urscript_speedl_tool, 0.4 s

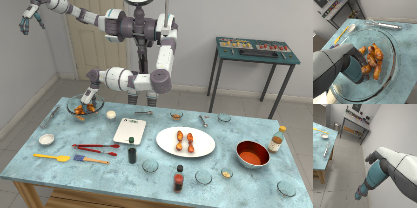R -861 611 1648, 0 100 -1, -54 -1 -84, 119, tips 21 -14 152, 30 130 154, 6 130 155. L -424 1015 1258, 10 98 16, 56 -19 81, 29, tips 22 -33 153, 30 -82 154, 5 -83 155. Base. Camera 1060, 2 61 79, 100 -3 0

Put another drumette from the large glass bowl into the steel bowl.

speedl(in_tool([0.000, 0.000, 0.000, 0.00, 0.00, 0.00]), a=5) # right
rq_move(0) # right
set_thumb([0.000, 0.000, 0.000]) # right
set_index([0.000, 0.000, 0.000]) # right
set_middle([0.000, 0.000, 0.000]) # right
speedl(in_tool([-0.007, 0.015, -0.158, 0.12, 0.01, 0.00]), a=5) # left
rq_move(224) # left
set_thumb([0.000, 0.000, 0.000]) # left
set_index([0.000, 0.000, 0.000]) # left
set_middle([0.000, 0.000, 0.000]) # left
set_base([0.000, 0.000, 0.000])
